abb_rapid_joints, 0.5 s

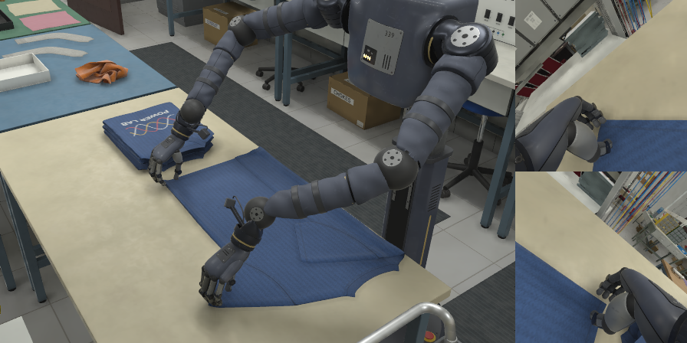R joints 51 57 -88 78 39 -26 52, 564 -386 830, 0 0 -100, 100 0 0, 30, tips 15 24 124, 21 69 125, 4 70 125, -12 69 121, -28 71 109. L joints 55 15 -80 50 31 -43 56, 682 115 828, 0 0 -100, -100 0 0, 30, tips 15 -24 124, 21 -69 125, 4 -70 125, -13 -70 122, -28 -72 109. Torso joints 824. Base. Camera 1155 974 1783, -47 -70 -54, -83 56 0
T_ROB_R: MoveAbsJ [51.0,57.4,-87.6,78.1,39.3,-26.3,52.5], vmax, fine, tool0;
T_ROB_R: g_MoveTo 30.3;
T_ROB_R: Set_thumb [15.1,24.0,124.0];
T_ROB_R: Set_index [20.8,69.0,125.0];
T_ROB_R: Set_middle [4.1,69.6,125.1];
T_ROB_R: Set_ring [-12.4,69.4,121.2];
T_ROB_R: Set_little [-27.9,71.4,109.2];
T_ROB_L: MoveAbsJ [55.1,14.6,-79.6,49.8,31.0,-43.1,55.7], vmax, fine, tool0;
T_ROB_L: g_MoveTo 30.2;
T_ROB_L: Set_thumb [15.0,-24.2,124.2];
T_ROB_L: Set_index [20.7,-69.0,125.4];
T_ROB_L: Set_middle [4.4,-69.6,125.1];
T_ROB_L: Set_ring [-12.8,-70.0,121.8];
T_ROB_L: Set_little [-27.9,-72.0,109.2];
Set_torso [823.9];
Set_base [0.0,0.0,0.0];

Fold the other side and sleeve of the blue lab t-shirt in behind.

T_ROB_R: MoveAbsJ [49.7,56.4,-87.1,76.5,38.1,-25.2,53.1], vmax, fine, tool0;
T_ROB_R: g_MoveTo 30.2;
T_ROB_R: Set_thumb [15.0,24.1,124.0];
T_ROB_R: Set_middle [3.9,70.2,125.2];
T_ROB_R: Set_ring [-12.3,69.4,121.2];
T_ROB_R: Set_little [-27.9,71.6,109.2];
T_ROB_L: MoveAbsJ [54.5,13.5,-79.7,48.0,30.4,-42.0,55.9], vmax, fine, tool0;
T_ROB_L: g_MoveTo 30.3;
T_ROB_L: Set_thumb [15.0,-24.3,124.2];
T_ROB_L: Set_middle [4.7,-70.3,125.0];
T_ROB_L: Set_little [-28.2,-71.7,109.3];
